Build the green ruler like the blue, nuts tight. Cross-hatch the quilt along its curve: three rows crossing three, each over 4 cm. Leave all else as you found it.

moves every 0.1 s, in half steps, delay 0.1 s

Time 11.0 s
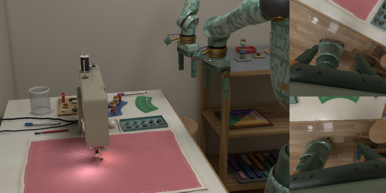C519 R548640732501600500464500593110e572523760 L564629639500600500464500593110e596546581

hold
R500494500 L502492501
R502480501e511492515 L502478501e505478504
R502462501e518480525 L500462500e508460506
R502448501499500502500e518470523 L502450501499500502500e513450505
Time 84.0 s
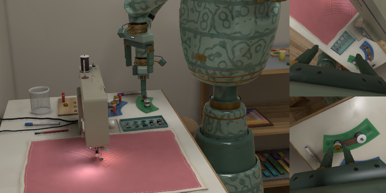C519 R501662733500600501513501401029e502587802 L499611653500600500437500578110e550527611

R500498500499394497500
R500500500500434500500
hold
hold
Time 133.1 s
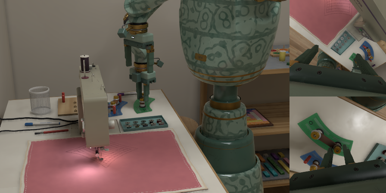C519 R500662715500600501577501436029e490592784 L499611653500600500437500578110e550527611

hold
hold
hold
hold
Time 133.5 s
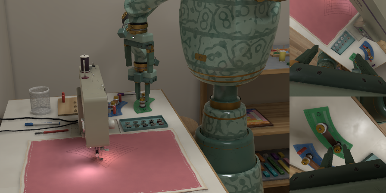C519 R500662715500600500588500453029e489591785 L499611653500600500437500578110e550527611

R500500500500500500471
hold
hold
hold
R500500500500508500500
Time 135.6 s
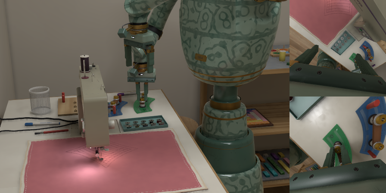C519 R500662714500600500403500525018e513606786 L499611653500600500437500578110e550527611

R501508503502618501500e567526481
R501508503502618501500e575528473
R501508503502616501500
R502508501502618501500
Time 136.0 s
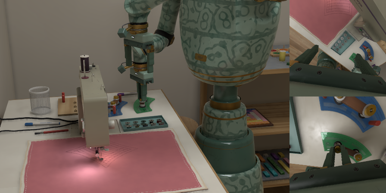C519 R499662714500600500456501590018e527611782 L499610653500600500437500578110e550527611

R502508501502618501500
R502508501502618501500
R502508501502618501500
R502510501502618501500
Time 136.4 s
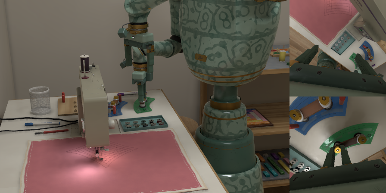C519 R499662715500600500539500592018e544616771 L499610653500600500437500578110e550527611

R502510501502616501500e561500439
R502510501500610500500e535498465
R502510501500570500500e511500489
R502510501500528500500e502500501
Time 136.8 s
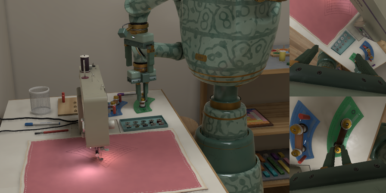C519 R499662715500600500594500533018e556617758 L499610653500600500437500578110e550527611

R502510501500506500500e498500506
Re498500506
hold
R502510501500500500511
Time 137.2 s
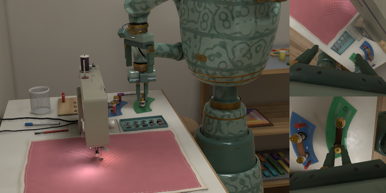C519 R499662715500600500598500520018e557617758 L499611653500600500437500578110e550527611

hold
R500506500
hold
R501498498500492500500
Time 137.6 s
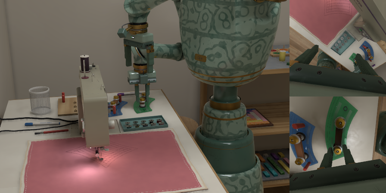C519 R499664715500600500598500520029e557617759 L499611653500600500437500578110e550527611

R501494498500452500500e490500509
R500490500500408500500
R499492502500386500500
R499498502501384498500e426494571
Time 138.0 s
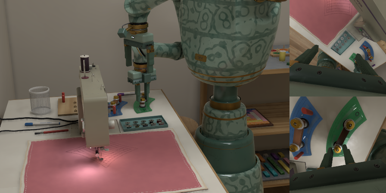C519 R500662715499600500579501561029e554617762 L499610653500600500437500578110e550527611

R500500500499386497500
R500500500499386497500
R500500500499386497500
R500498500501384498500
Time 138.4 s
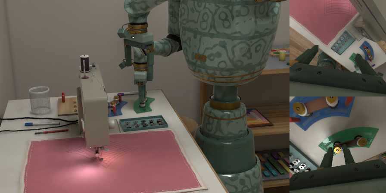C519 R500662715500600500505500600029e538615776 L499611653500600500437500578110e550527611

R502498501501384498500
R500498500499384497500
R500500500499384497500
R500500500499384497500
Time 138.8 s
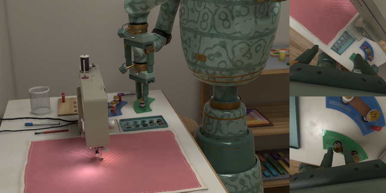C519 R500662715500600500428500570029e522610784 L499611653500600500437500578110e550527611

R500500500499384497500
R500498500500384500500
R502498501500384500500
R502500501499382497500e459478504
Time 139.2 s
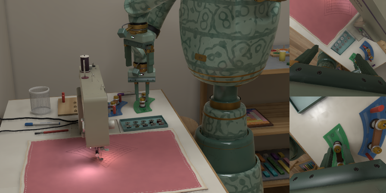C519 R500662715500600500400500491029e509604787 L499611653500600500437500578110e550527611

R500500500499384497500
R500498500501384498500
R500498500500384500500
R500500500500384500500
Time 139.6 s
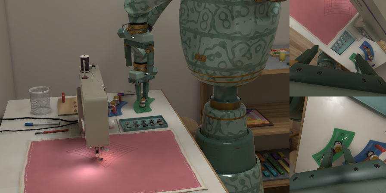C519 R500662715500600500442500419029e500599787 L499611653500600500437500578110e550527611

R500500500501382498500e476484496
R503498499501382498500
R503498499499384497500
R500500500499384497500
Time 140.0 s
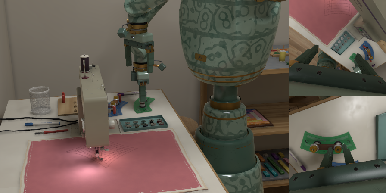C519 R500662715500600500524500403029e494595786 L499611653500600500437500578110e550527611

R500500500501384498500
R500498500500390500500
R500498500500430500500
R500500500500474500500
